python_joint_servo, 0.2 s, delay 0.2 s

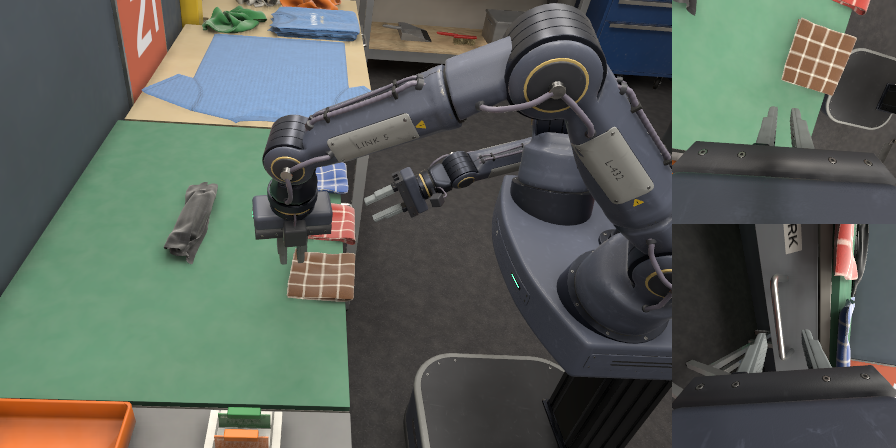R joints 120 106 60 125 -163 22 -61, 388 -311 690, 87 13 -48, 48 -1 88, 45. L joints -18 50 -15 74 4 58 -74, 569 90 882, -1 -21 -98, -99 -16 4, 16. Torso joints 475. Base. Camera 547 726 1443, -5 -79 -61, -100 1 7
right.servo_j([2.091, 1.856, 1.040, 2.188, -2.845, 0.385, -1.064])
right.gripper.move(0.045)
left.servo_j([-0.317, 0.875, -0.260, 1.294, 0.069, 1.015, -1.299])
left.gripper.move(0.016)
torso.move(0.475)
base.move(0.000, 0.000, 0.000)

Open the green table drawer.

right.servo_j([2.132, 1.912, 1.014, 2.129, -2.855, 0.288, -1.141])
left.servo_j([-0.318, 0.874, -0.260, 1.294, 0.069, 1.017, -1.298])
torso.move(0.474)
